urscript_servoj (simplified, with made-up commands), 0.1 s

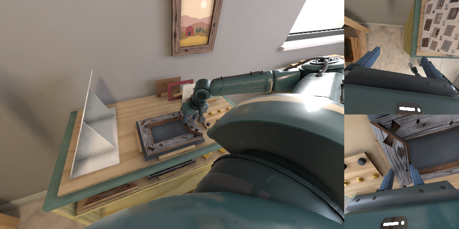R joints 66 96 -87 121 69 -60 -125, 357 -448 70, 26 -7 -96, 41 91 4, 42. L joints 112 35 -79 59 97 -99 -6, 596 253 416, 29 -19 -94, -56 -83 -1, 110. Torso joints 448. Base. Head -45 42. Camera 88 -59 522, 52 -53 -67, -71 -71 0
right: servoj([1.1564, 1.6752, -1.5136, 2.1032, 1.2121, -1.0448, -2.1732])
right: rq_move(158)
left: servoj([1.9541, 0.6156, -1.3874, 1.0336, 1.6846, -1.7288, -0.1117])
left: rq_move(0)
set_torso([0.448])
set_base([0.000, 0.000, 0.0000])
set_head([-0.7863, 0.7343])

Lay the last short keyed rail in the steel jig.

right: servoj([1.1423, 1.6604, -1.5242, 2.0988, 1.1852, -1.0342, -2.1519])
right: rq_move(182)
set_base([0.000, 0.000, -0.0002])
set_head([-0.7841, 0.7340])
